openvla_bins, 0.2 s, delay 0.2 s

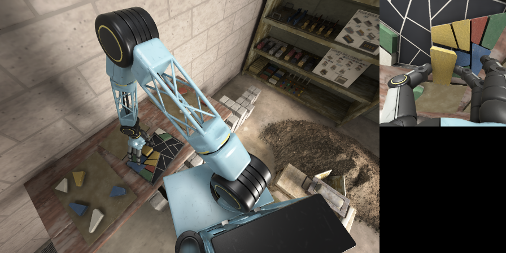R -300 140 1011, -1 54 84, -42 76 -49, 47, tips 0 -36 176, 30 95 176, 0 34 178, -30 95 176. Base. Camera 1023, 0 -52 -85

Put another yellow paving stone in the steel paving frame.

129 128 130 130 128 128 54 128 128 128 128 128 128 128 128 128 128 128 128 128 128 128
